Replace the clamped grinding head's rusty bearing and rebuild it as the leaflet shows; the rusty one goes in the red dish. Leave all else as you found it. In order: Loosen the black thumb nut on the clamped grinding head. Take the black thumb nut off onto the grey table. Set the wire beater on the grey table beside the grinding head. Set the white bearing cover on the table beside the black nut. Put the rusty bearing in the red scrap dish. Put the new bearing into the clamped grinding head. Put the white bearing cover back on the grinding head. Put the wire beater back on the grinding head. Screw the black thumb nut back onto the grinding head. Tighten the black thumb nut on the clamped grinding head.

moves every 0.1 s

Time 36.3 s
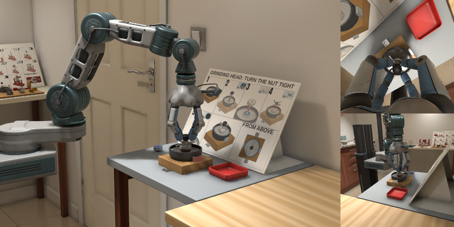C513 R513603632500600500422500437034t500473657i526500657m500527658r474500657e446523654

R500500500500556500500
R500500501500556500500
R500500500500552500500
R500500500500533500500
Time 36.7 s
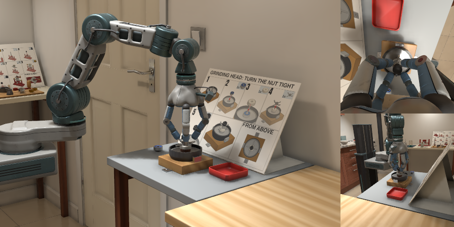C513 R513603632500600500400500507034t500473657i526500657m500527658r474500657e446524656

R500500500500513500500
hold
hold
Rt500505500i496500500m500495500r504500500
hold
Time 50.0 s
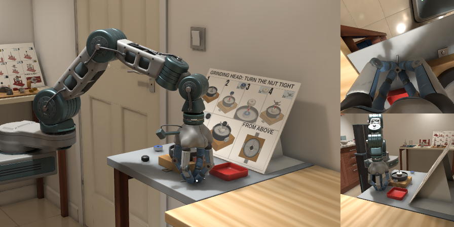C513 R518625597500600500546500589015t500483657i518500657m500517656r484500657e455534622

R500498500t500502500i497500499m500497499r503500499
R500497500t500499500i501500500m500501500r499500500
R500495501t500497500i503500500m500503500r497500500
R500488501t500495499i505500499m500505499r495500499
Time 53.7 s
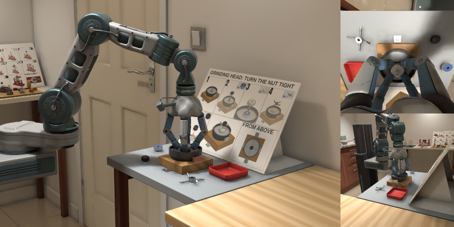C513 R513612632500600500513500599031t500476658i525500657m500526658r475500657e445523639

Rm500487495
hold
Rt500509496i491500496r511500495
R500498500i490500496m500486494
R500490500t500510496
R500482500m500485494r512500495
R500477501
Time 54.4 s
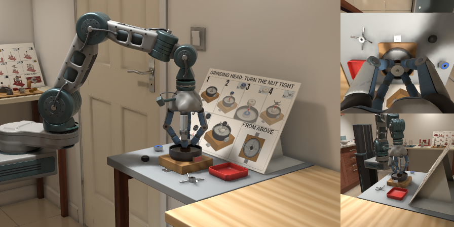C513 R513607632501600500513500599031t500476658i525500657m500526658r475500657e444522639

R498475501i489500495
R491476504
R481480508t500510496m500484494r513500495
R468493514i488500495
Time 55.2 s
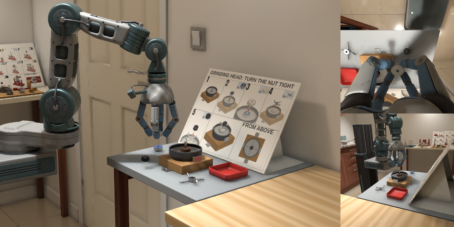C513 R489605642501600500513500599031t500476658i525500657m500526658r475500657e422516643

R467525514
R478522510
R487517505
R494510502
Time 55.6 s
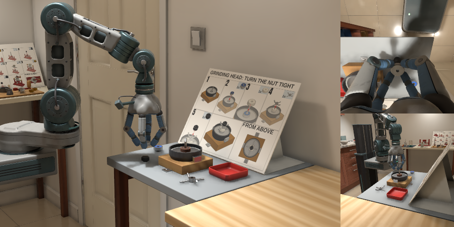C513 R481614645501600500513500599031t500476658i525500657m500526658r475500657e416515643

R498504500
hold
hold
hold
hold
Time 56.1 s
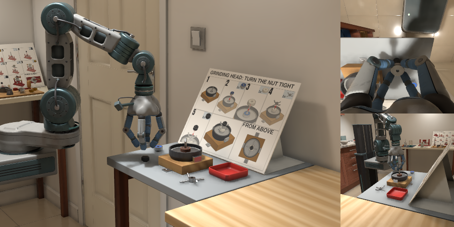C513 R480614645500600500513500599031t500476658i525500657m500526658r475500657e416515643

R500510500
R500519499
R500520499
R500515499
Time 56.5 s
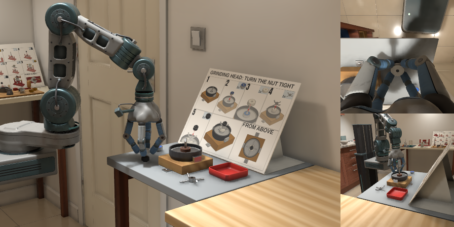C513 R480619645500600500513500599031t500476658i525500657m500526658r475500657e420515643

R500508500
R500503500
hold
hold
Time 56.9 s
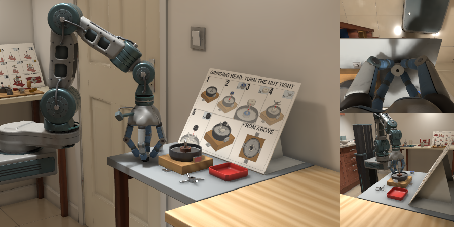C513 R481622645500600500513500599031t500476658i525500657m500526658r475500657e421515643

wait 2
Rt500505498i494500498m500491497r507500497
Rt500501500i501500500m500499500r501500500
Rt500498500i502500500m500502500r498500500
Rt500496500i504500500m500504500r496500500
Rt500490499i508500500m500508499r492500500
Ri508500500r492500500
Rt500495499i503500500m500504499r496500500
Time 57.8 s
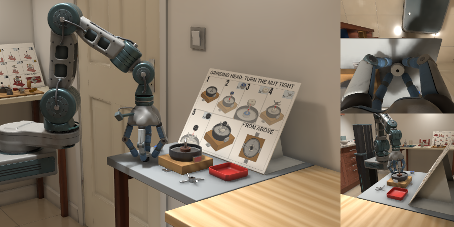C513 R481622645500600500513500599043t500469658i531500657m500532658r470500658e421515643

Rt500499500m500500499
R500494500t500501500
R500484500m500499500
R503474499500503501500
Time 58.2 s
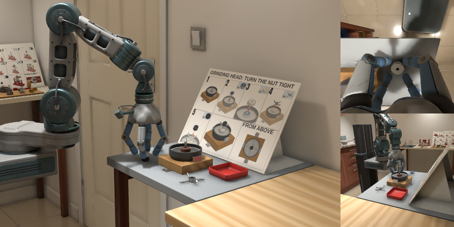C513 R481619645501600500513500599048t500467657i533500657m500533657r467500658e419515643

R509468496500509501500
R518466493500515500500
R527468489500518500500
R535472486500519500500
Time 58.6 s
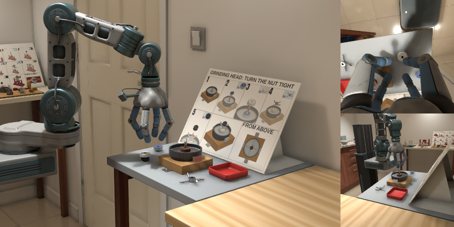C513 R486607643500600500528500596047t500467657i533500657m500533658r467500658e420515644

R540477484500520500500
R542482483500520500500
R544488482500520500500
R539498484500518500500
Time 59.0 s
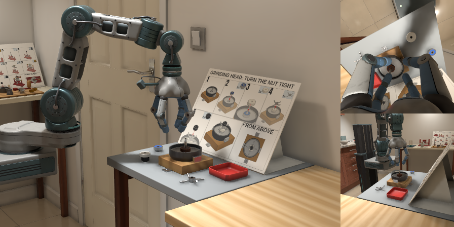C513 R502598636500600500554500584047t500467657i533500657m500533658r467500658e435518643

R528510488500515500500
R516513493500510499500
R507508498
R502502500
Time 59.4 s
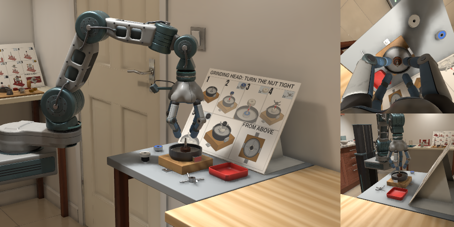C513 R513601632500600500569500573047t500467657i533500657m500533658r467500658e443521642

hold
hold
Rt500497501i505500502m500503501r495500501
Rt500483505i522500505m500517505r479500504
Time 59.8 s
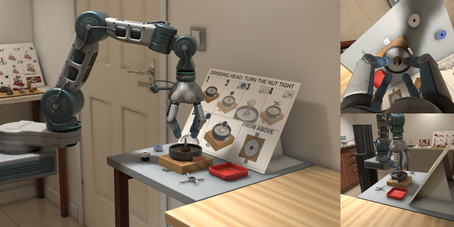C513 R513601632500600500569500573050t500465658i535500658m500534658r465500658e443521642

Rt500461505i554500502m500539505r448500502
Rt500448500i577500486m500552500r423500486
Rt500458496i564500482m500546496r435500483
Rt500475494i539500483m500529494r460500483
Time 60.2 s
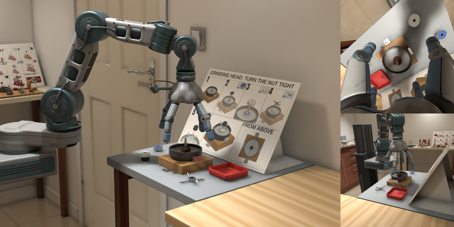C513 R513601632500600500569500573154t500412660i607500650m500585660r392500650e443521642

Rt500490497i517500489r483500490
Ri509500493r488500490
Ri508500494
R500501500499501500500t500512500i507500495m500489500
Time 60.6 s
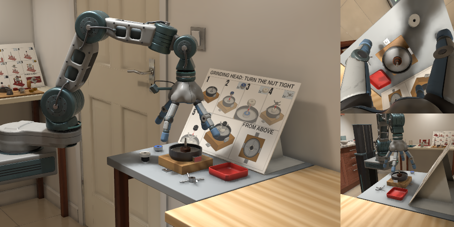C513 R513601632500600500569500573161t500407658i621500641m500593657r378500640e443521642

R500502500499503500500m500488500
R500504501500504500500t500511500m500489500
R500505500500504500500t500510499m500490499
R500505500500504500500t500511500m500489500
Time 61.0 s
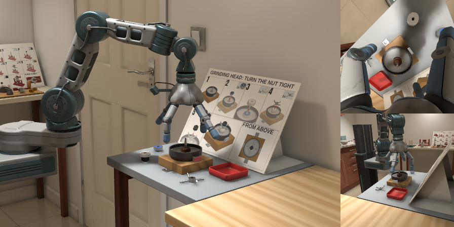C513 R513602632500600500572500569141t500420658i624500638m500580658r376500639e443521643

R500504500500505500500t500511500m500489500
R500504500500505500500t500511500m500488500
R500505499500505500500t500511500m500489500
R500506500500504500500t500511500m500489500
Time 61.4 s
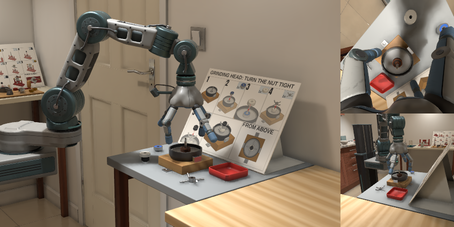C513 R513605632500600500577500563110t500437658i624500638m500565658r376500639e444522643

R500506500500504500500t500511500m500489500
R499506500500504500500t500511500m500489500
R500506500500505500500t500512500m500488500
R500507500500504500500t500512493m500488500
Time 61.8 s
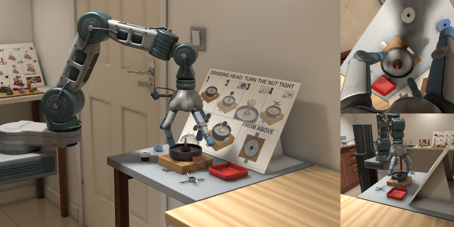C513 R513607632500600500581500558083t500450658i624500638m500553658r376500639e444522643

R500509500500504500500t500513483m500488491
R500510500500504500500t500512477m500487482
R500511500500505500500t500512477m500487472
R500513500500504500500t500504488m500488476
